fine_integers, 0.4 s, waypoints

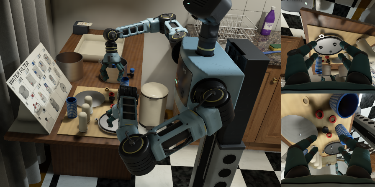R 369 -383 944, -6 29 -95, -95 27 14, 55, tips 18 -35 131, 19 35 131, -19 36 131, -19 -36 131. L 345 -75 901, 9 -41 -91, 99 8 6, 56, tips 19 36 131, 19 -36 131, -19 -36 131, -19 36 131. Base. Camera 404 895 1681, -12 -83 -54, -99 10 7
36851,-38325,94383,-17805,23948,4157,5475,1841,-3550,13056,1857,3545,13058,-1857,3585,13084,-1857,-3601,13061,34462,-7530,90138,18863,20211,-3477,5613,1857,3614,13113,1857,-3618,13132,-1857,-3618,13133,-1857,3627,13130,0,0,0

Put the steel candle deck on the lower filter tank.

37239,-26910,92411,-21136,18668,5290,5525,1841,-3569,13057,1857,3581,13060,-1857,3552,13085,-1857,-3635,13063,34229,-10095,88100,17022,21286,-4240,5623,1857,3647,13126,1857,-3649,13135,-1857,-3643,13136,-1857,3566,13088,-3,-3,2
